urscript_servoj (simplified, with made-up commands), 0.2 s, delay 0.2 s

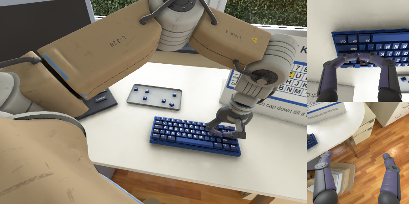R joints 33 109 22 141 -77 27 -120, 316 -385 279, 60 13 -79, 8 -99 -11, 126, tips 0 -74 146, 0 74 147. L joints 108 0 -117 75 -68 22 113, 438 92 30, 0 0 -100, -59 81 0, 2, tips 0 11 130, 0 -8 130. Torso joints 439. Base. Head 46 46. Camera 82 56 480, 48 50 -72, 72 -69 0
right: servoj([0.5718, 1.8963, 0.3876, 2.4610, -1.3459, 0.4712, -2.0891])
right: rq_move(0)
right: set_thumb([0.000, -0.074, 0.146])
right: set_index([0.000, 0.074, 0.147])
left: servoj([1.8902, -0.0085, -2.0394, 1.3103, -1.1797, 0.3877, 1.9643])
left: rq_move(250)
left: set_thumb([0.000, 0.011, 0.130])
left: set_index([0.000, -0.008, 0.130])
set_torso([0.439])
set_base([0.000, 0.000, 0.0000])
set_head([0.8077, 0.8016])

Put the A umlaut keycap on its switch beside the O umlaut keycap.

left: servoj([1.8965, -0.0077, -2.0397, 1.3111, -1.1818, 0.3938, 1.9546])
left: rq_move(247)
left: set_thumb([0.000, 0.013, 0.130])
left: set_index([0.000, -0.013, 0.131])
set_base([0.000, 0.000, -0.0003])
